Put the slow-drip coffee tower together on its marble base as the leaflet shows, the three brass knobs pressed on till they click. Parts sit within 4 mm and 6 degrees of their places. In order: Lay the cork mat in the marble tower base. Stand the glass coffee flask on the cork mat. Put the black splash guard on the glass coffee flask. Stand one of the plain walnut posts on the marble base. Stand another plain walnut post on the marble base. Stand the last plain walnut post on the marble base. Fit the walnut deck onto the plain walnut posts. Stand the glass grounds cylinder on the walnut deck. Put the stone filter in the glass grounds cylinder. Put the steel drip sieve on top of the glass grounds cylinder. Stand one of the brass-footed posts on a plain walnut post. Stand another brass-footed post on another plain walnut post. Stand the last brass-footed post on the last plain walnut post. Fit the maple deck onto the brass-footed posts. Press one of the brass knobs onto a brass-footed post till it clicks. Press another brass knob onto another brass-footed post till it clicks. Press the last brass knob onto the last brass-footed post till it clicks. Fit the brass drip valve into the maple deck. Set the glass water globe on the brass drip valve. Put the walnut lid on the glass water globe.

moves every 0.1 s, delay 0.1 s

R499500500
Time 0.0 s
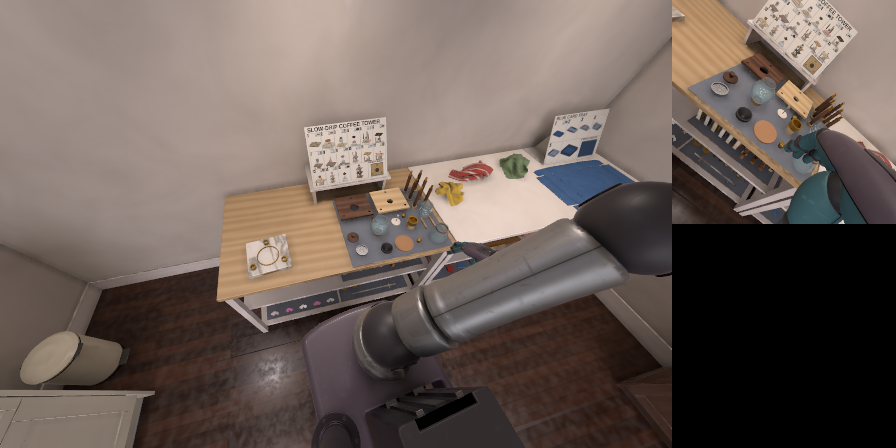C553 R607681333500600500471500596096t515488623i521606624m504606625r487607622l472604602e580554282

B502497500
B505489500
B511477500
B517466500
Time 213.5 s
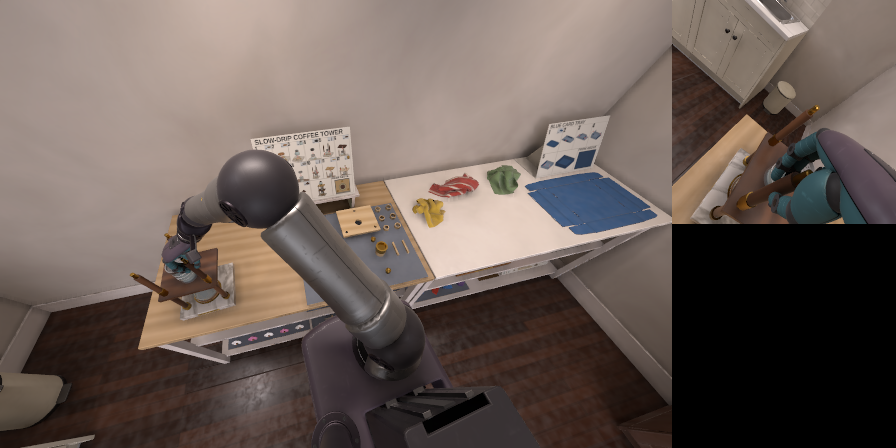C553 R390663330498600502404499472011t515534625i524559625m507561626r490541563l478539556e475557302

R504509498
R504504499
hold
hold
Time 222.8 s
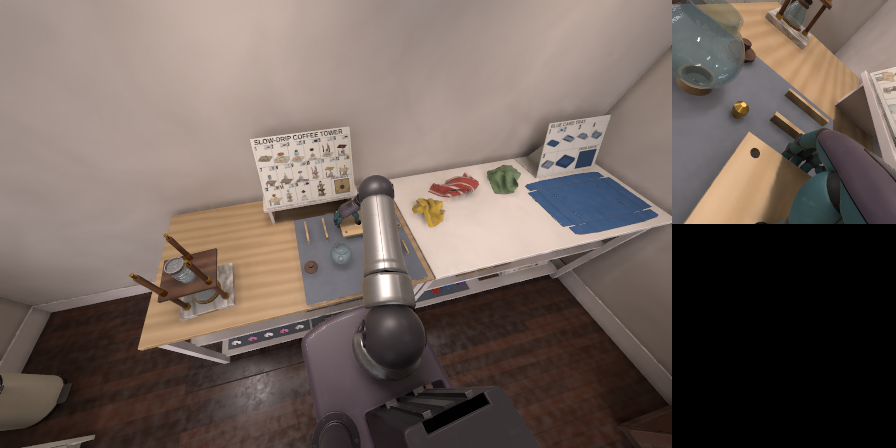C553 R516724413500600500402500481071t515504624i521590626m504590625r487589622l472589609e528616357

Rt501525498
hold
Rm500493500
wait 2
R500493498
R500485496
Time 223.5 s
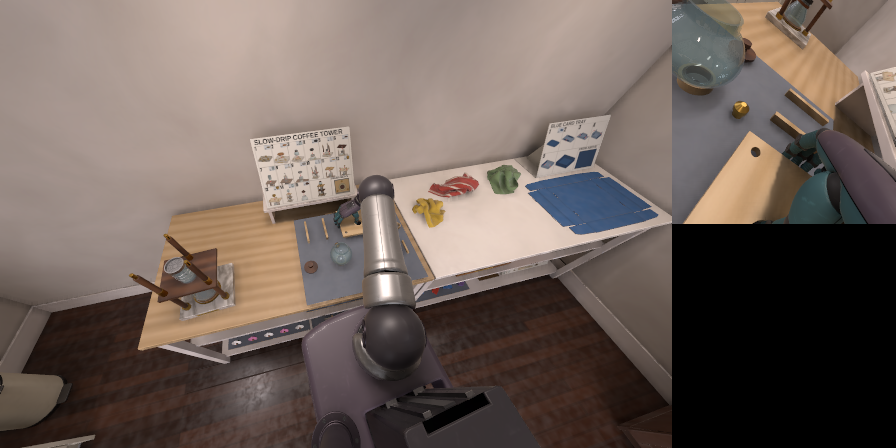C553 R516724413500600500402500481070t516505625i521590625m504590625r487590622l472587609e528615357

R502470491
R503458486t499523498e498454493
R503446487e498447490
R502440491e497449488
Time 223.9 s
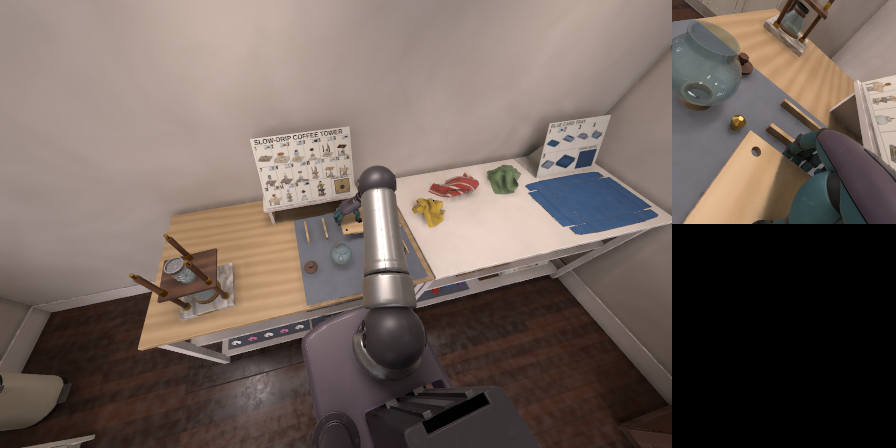C553 R517710409499600500402500481070t516505625i521590625m504590625r487590622l472587609e527602355

R501435496500500499500e496451486
R499432497
R490432493
R481435488
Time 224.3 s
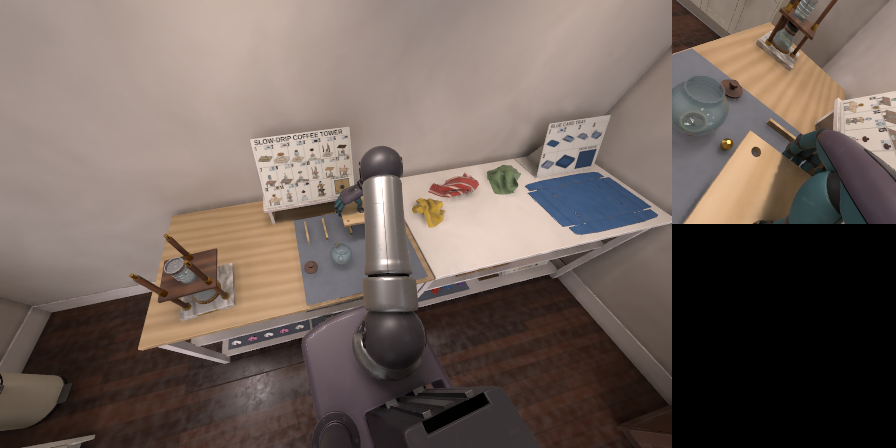C553 R516691408500600500402500481070t515505625i521590625m504590625r487590622l472587609e525585350

R467442482500499500500
R458449477
R449456473e476460470
R445462470e477463469
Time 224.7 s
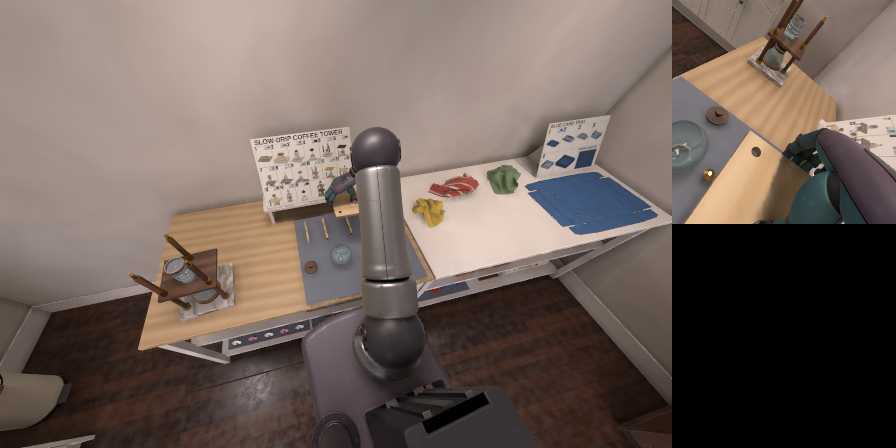C553 R504673402500600501402500480070t515505625i521590625m504590625r487590622l472587609e518570341

R442467469500499500500
R442470468
R440473467
R440476467500499500500
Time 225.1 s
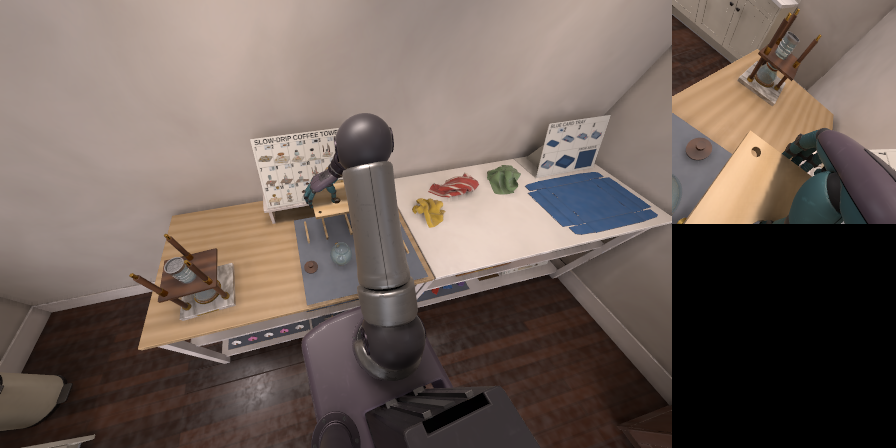C553 R481662392500600500402500479070t515506625i521590625m504590625r487590622l472587609e510560331

R439478467
R439479467501499500500
R438480467e483486474
R438482466501499500500
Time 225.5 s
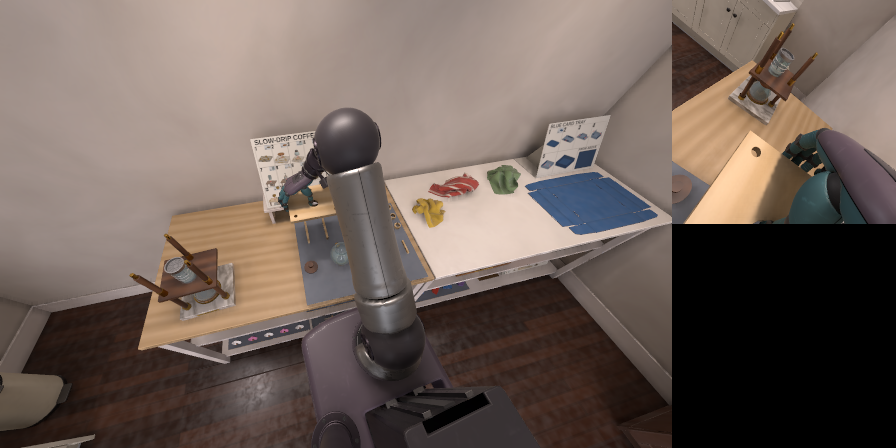C553 R462656383500600501402500478070t515505625i521590625m504590625r487590622l472587609e502553321

R438483466
R438484466
R438485466500499500500t498523498m501493499r501496500
R438486467
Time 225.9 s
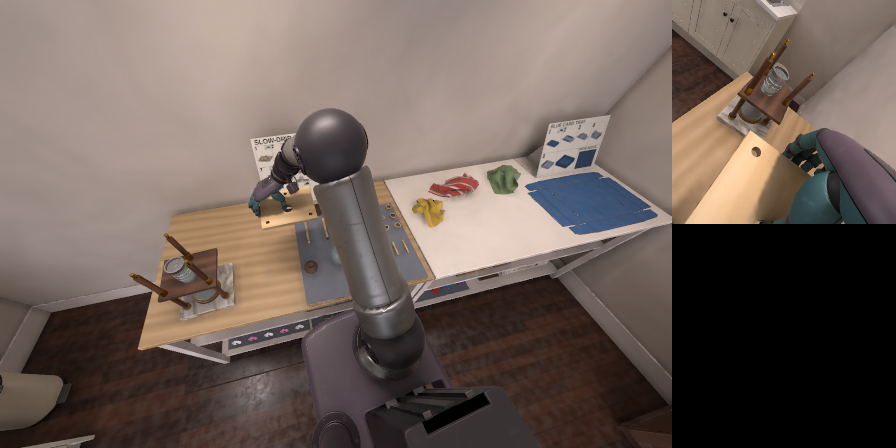C553 R438650371500600501403500477070t515505625i521590625m504590625r488590622l472587609e496551314

R438487466501499500500
R438488466
R437488466501499500500e478504487
R438489466
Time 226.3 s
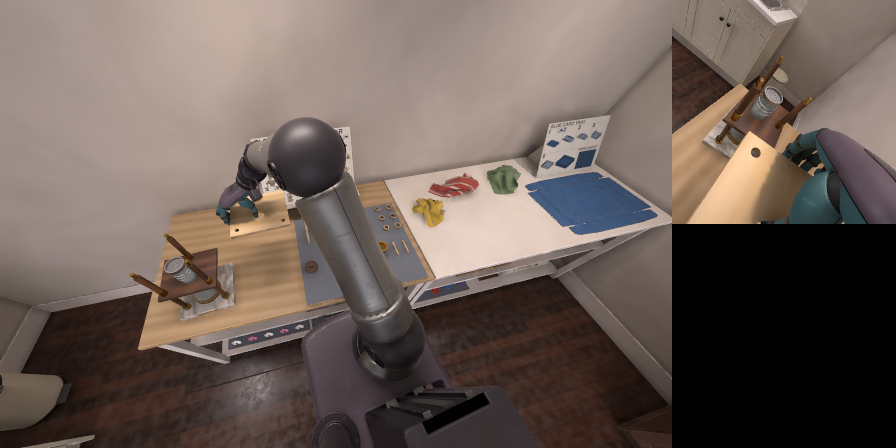C553 R419647363500600502403501476070t514505625i521590625m505590625r488591622l472587609e488551309

R438490466
R438491466501499501500t501523498r500496500
R437492465
R437492466
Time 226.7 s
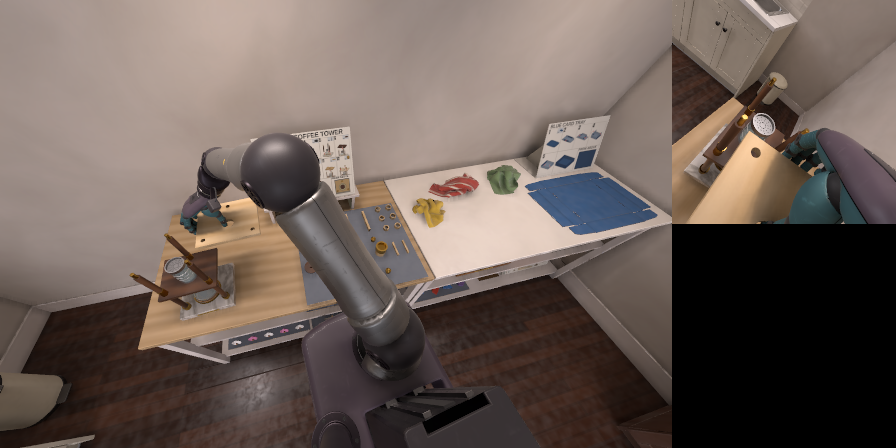C553 R397645352500600502403501475070t515505625i521590625m505590625r488591622l472587609e480554305

R437494466
R437495466501499500500e466524489
R438497465
R439498466
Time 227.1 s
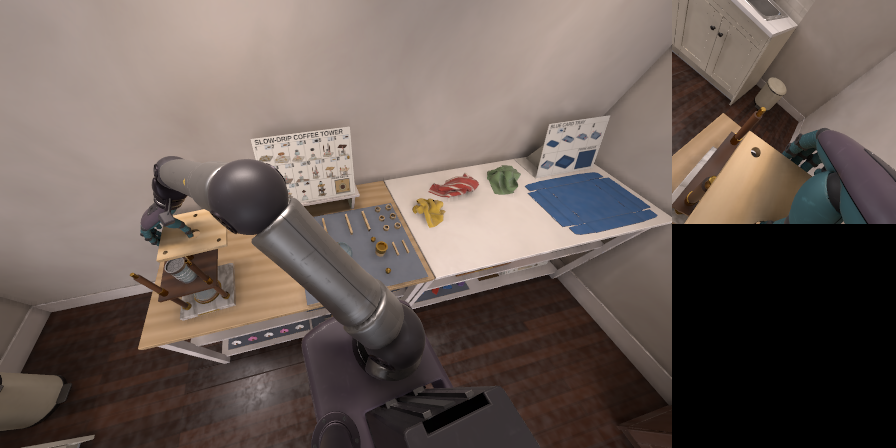C553 R373644341500600502403501474070t515505625i521590625m505590625r488591622l472587609e468562301

R446502470
R454505474
R470508482
R483509490500499501500
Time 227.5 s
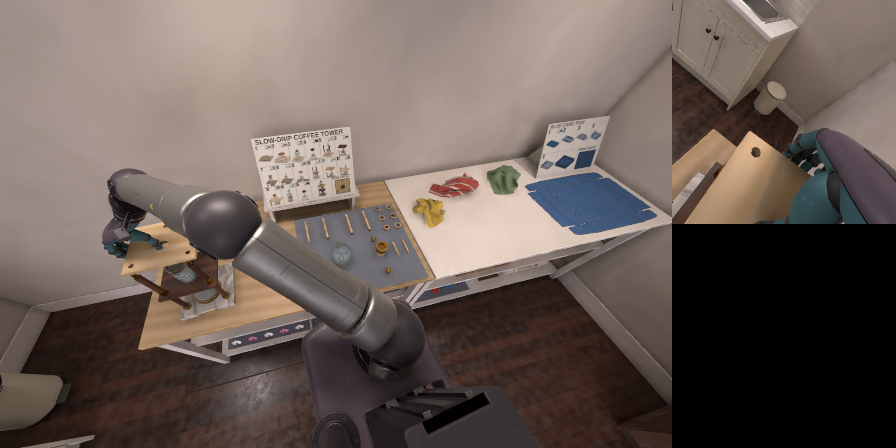C553 R358646333500600503403501474070t515505625i521590625m505590625r488591622l472587609e458572298

R494506495
hold
hold
hold
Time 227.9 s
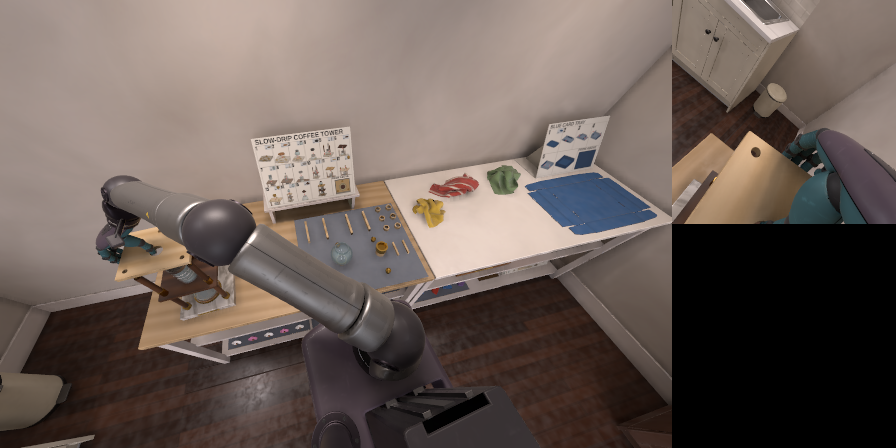C553 R356647333500600502404500473070t515505625i521590625m505590625r488591622l472587609e457574299

hold
hold
R503498500
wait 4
R502499500501501499500
R503500500t502523498m499493500
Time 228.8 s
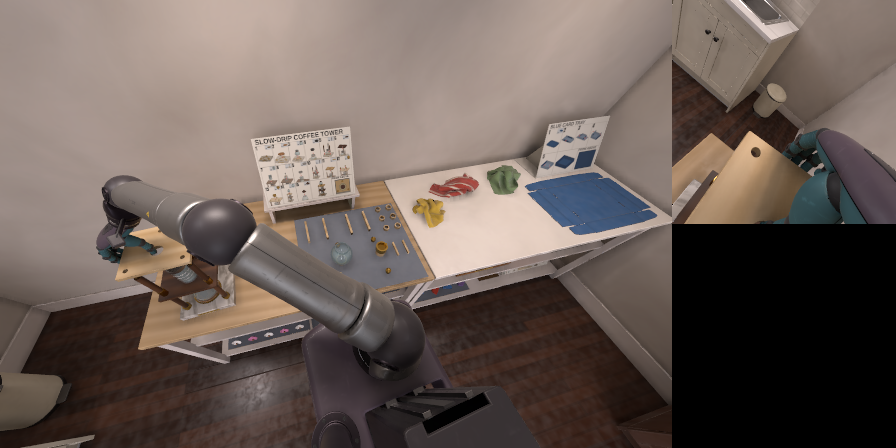C553 R357647333500600502404500473070t515505625i521590625m505590625r488591622l472587609e457574299

R503501500501502499500
R503503500
R502503500
R502504500
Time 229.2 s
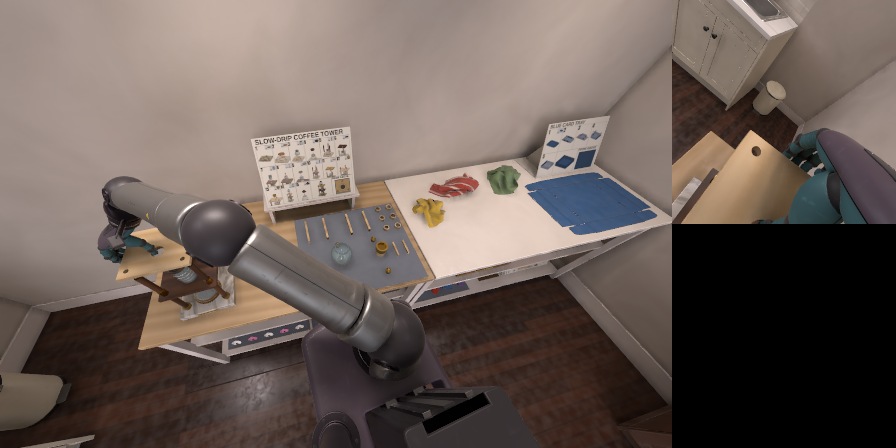C553 R357648333500600503403501475070t517506625i521590625m504590625r488590622l472587609e457574298

R502506499t499523498i500487500
R502508499
R502507499
hold
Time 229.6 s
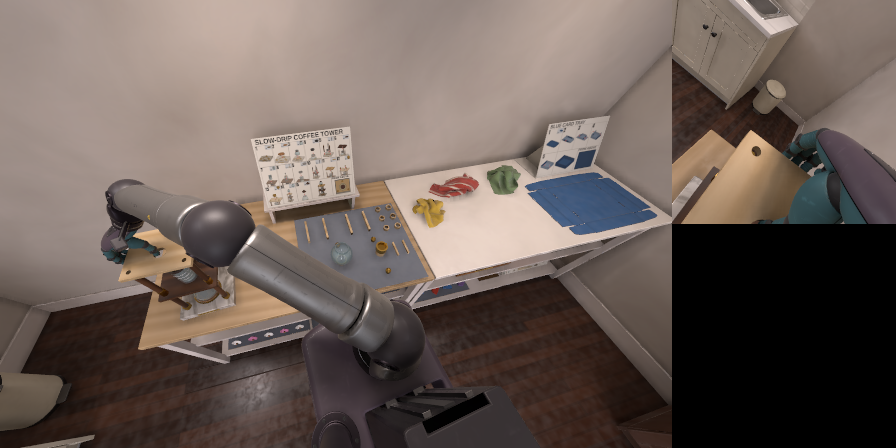C553 R357651333501600503403501475070t516506625i521590625m504590625r488590622l472587609e456575298

hold
hold
hold
R502496499
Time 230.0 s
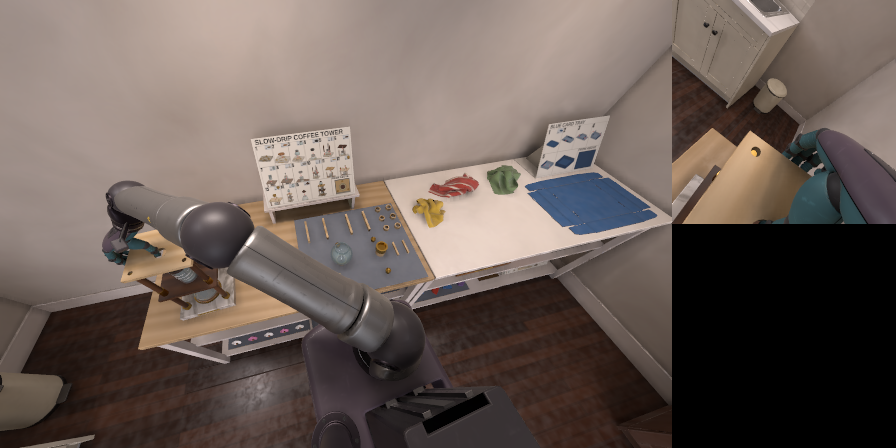C553 R357651333501600503403502475070t516506625i521590625m504590625r488590622l472587609e456575298

R502491499t498523498m501493499
R501486499
R501485499
R502487500
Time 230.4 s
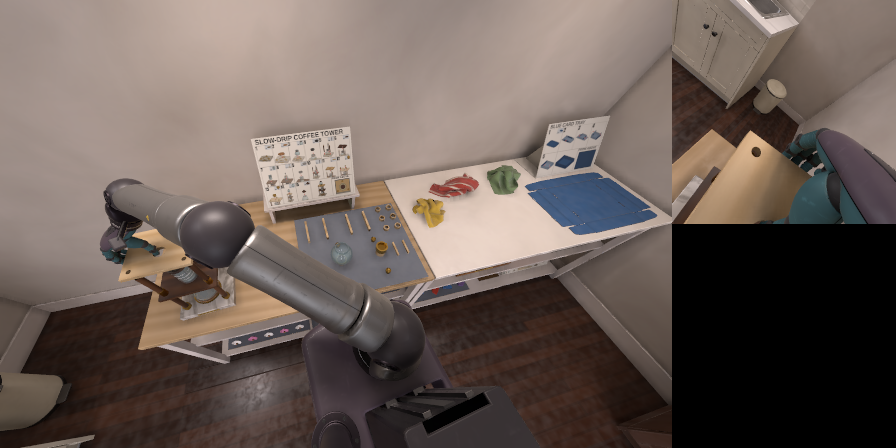C553 R357648333501600503403502475070t515506624i521590625m504590625r488591622l472587609e457574298

hold
hold
hold
hold
R501500499501500500500
